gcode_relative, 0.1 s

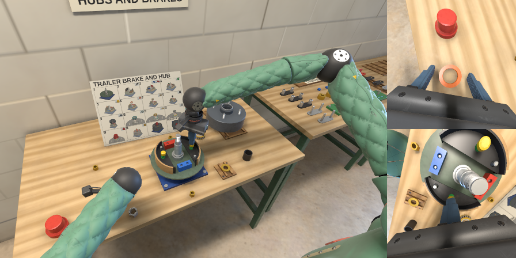R 681 177 127, 0 0 -100, 72 69 0, 0. L 544 564 43, 20 49 -85, 92 -38 0, 78. Base. Camera 98 456 757, 68 -33 -66, -39 -92 6

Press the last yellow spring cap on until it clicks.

T1 G91 G1 X-0.3 Y-0.2 Z-1.4
